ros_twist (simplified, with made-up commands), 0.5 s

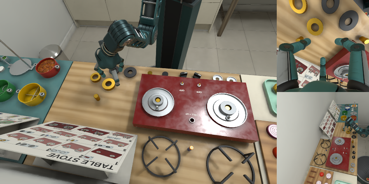R 483 53 114, 5 -1 -100, -57 82 -4, 77, tips 0 -47 152, 40 23 152, -40 23 152. Base. Camera 680 435 654, -33 -38 -87, -65 75 -8

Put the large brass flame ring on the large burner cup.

twist: {linear: {x: 0.029, y: -0.095, z: -0.129}, angular: {x: 0.04, y: 0.10, z: -0.26}}
gripper: {position: 0.077}
thumb: {thumb_x: 0.000, thumb_y: 0.000, thumb_z: 0.000}
index: {index_x: 0.000, index_y: 0.000, index_z: 0.000}
middle: {middle_x: 0.000, middle_y: 0.000, middle_z: 0.000}
cmd_vel: {linear: {x: 0.000, y: 0.000}, angular: {z: 0.000}}
